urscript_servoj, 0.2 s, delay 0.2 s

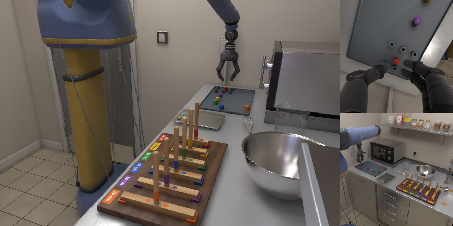R joints 88 -8 -113 73 -68 5 -22, 733 260 96, -1 0 -100, -97 -25 1, 34, tips 0 -29 177, 15 28 178, -15 27 178. Torso joints 920. Base. Camera 809 -1371 498, -25 89 -38, 96 27 0
servoj([1.5402, -0.1392, -1.9673, 1.2792, -1.1889, 0.0860, -0.3835])
rq_move(198)
set_thumb([0.000, -0.029, 0.177])
set_index([0.015, 0.028, 0.178])
set_middle([-0.015, 0.027, 0.178])
set_torso([0.920])
set_base([0.000, 0.000, 0.0000])

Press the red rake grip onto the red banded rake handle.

servoj([1.5188, -0.1454, -1.9796, 1.2629, -1.1675, 0.0675, -0.3951])
set_base([0.000, 0.000, -0.0001])
